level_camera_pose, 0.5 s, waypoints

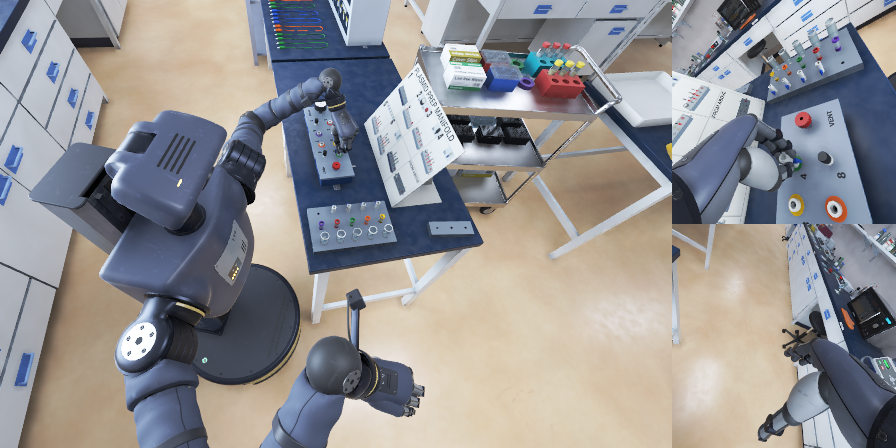R 143 629 36, 0 100 0, 98 0 -18, 96, tips 15 -12 123, 21 106 124, 4 106 125, -13 107 122, -28 104 102. L 87 783 771, 1 100 0, -58 0 82, 1, tips 14 -37 123, 25 -53 125, 5 -54 125, -10 -43 56, -22 -41 51. Base. Camera 1663, 8 86 51, 100 -9 0
R536657259500600500598500482096t500500500i500500500m500500500r500500500l500500500 L522696443501600500442500582001t500500500i500500500m500500500r500500500l500500500 B500500500

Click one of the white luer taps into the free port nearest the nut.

L522695442500600500442500582000t503482493i497509497m500510495r500501500l501501501 B500500499
